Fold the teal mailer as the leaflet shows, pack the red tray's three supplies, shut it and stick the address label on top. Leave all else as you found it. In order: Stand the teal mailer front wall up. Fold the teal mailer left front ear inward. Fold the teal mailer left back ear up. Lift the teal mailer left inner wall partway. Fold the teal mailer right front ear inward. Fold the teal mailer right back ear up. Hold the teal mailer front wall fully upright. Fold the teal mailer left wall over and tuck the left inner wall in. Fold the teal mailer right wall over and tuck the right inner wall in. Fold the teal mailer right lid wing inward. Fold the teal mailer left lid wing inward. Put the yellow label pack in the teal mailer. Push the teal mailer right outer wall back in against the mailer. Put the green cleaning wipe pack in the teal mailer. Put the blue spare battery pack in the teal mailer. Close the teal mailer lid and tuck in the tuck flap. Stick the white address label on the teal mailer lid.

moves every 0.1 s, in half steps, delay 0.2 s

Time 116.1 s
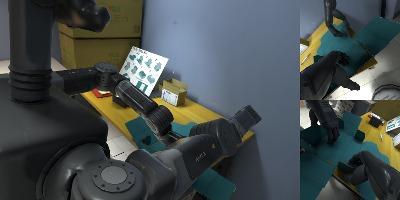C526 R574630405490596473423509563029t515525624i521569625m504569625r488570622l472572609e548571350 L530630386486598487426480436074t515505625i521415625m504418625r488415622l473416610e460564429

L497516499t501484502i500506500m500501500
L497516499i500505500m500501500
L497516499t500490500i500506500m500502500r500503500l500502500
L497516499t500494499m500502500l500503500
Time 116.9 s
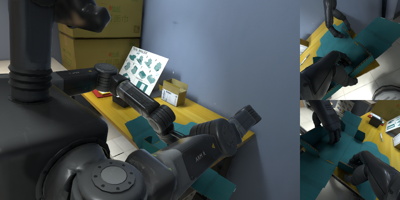C526 R574630405490596473423509563029t515525624i521569625m504569625r488570622l472572609e548571350 L532631388485598486426480436050t515489626i521425624m504423624r488423622l472422610e460565429

Lt500492499i500506500m500504500r500505500l500505500
Lt500493499i500507500m500505500r500506500l500505500
Lt500496500m500505501r500506500l500506500
R496496498 Lt500498500i500504501m500504501r500505500l500505500
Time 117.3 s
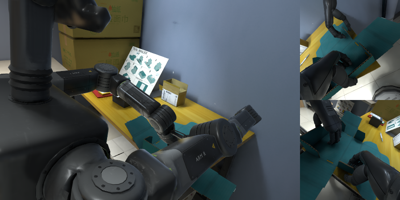C526 R574630405490596473423509563029t515525624i521569625m504569625r488570622l472572609e548571350 L532631389485598486426480436042t515486624i521429624m504428624r487431622l472429610e460565429

Lt500499500i500502501r500504500l500504500
Lt500501500i500500501
L492512495
Rt500505500i500496500m500495500r500495500l500495500e504510495 Lt500502500
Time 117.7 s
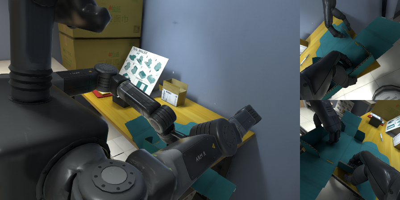C526 R574629405490596473423509563029t515525624i521569625m504569625r488570622l472572609e548571350 L532631389485598486426479436036t516485624i521435624m504433624r487437622l472435610e460565429

Li500499501e503500498
Ri500496500m500495500r500495500l500495500
Rt500504500i500495500m500495500r500495500l500495500
Rt500504500m500495500r500495500l500495500
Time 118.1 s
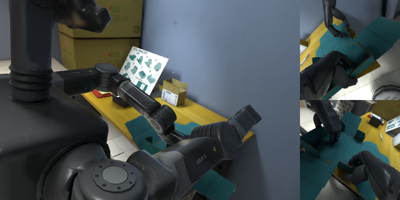C526 R574629405490596473423510563020t515529624i521565625m504564625r488565622l472567609e549573349 L532631389485598486426479436038t515487624i521435624m504433624r487438622l472436610e460564429

Ri500495500m500495500r500495500l500495500
Rt500504500i500495500m500495500r500495500l501495500
Rt500504500i500495500m500495500r500495500l501495500 Lt500501500
Rt500504500i500495500m500495500r500494500l500495500
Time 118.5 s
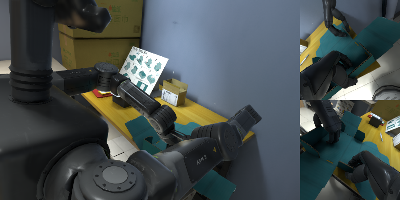C526 R574629405490596473423509563011t515533624i521560625m504559625r488559622l472561609e549573349 L532631389485598486426479436038t515487624i521435624m504433625r487438622l472436610e460564429

Rt500504500i500495500m500495500r500494500l500495500
R497496499503500498500t500504500i500495500m500496500l500496500
R496494498507500493500t500501500i500498500m500499500r500497500l500496500
R495492492512500490500t501515494i500493496m501496497r500497500l500496500e536572433
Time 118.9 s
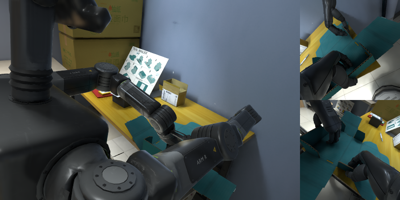C526 R574629405490596473423509563002t515537625i521554626m504553626r488552622l472555609e549573349 L532631389485598486426479436039t515488624i521435624m504433625r487438622l472436610e460564429

R491490489514500489500t503529486i499486493m501492495
R489486490518500484500t505537479i498480490m501488493 Li500498501
R489484490523500481500t505534480
R488482489528500477500t504533481i498478489m501487493r500499500l500499500
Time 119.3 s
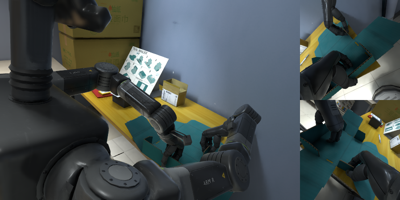C526 R573628404499599483424510564000t516541623i521553625m504553626r488549622l472550609e556589334 L532631389485598486426479436039t515489624i521436624m504434625r487438622l472436610e460564429

R487482487530500476500
R486482485527500476500t504532482
R484484486527500476500
R484486486527500476500
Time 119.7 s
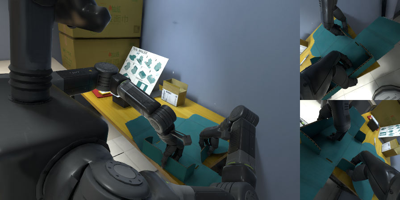C526 R572626402514599501425510566000t516542623i520554625m507553626r488548622l472550609e559597323 L532631388485598486426479436039t515489624i521436624m504434624r487438622l472436610e460564429

R484488486529500475500
R483488485529498475500
R482490486527498476500t505532482m498486492
R482492486528500477500
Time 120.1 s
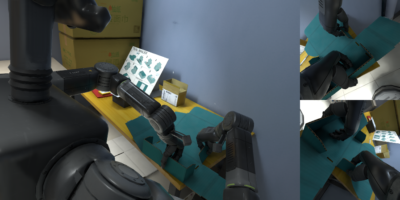C526 R570624400531593520427510568000t516542623i520553625m507553626r488548622l472549609e559604310 L532631388485598486426480436039t515490624i521437624m504434624r487438622l472436610e460564429

R482494486528500477500
R483496485529498475500
R483496485529498475500
R483498485527500476500
